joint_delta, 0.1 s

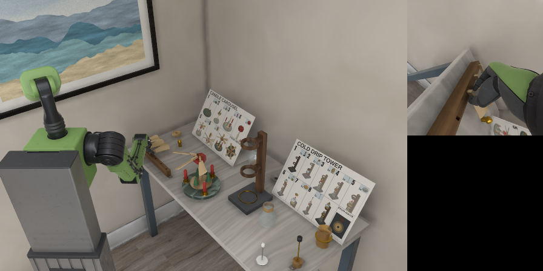R joints 30 -2 62 -45 -50, 692 -160 795, 34 -43 -84, 78 62 0, 7, tips 15 31 125, 15 62 126, 6 43 74, -10 41 65. Torso joints 717. Base. Camera -1039 -594 2052, 83 6 -55, 5 -100 -4

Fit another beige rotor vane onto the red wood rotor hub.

R503501490507501493t500505500i501494500m500500499r500500499 B500500500
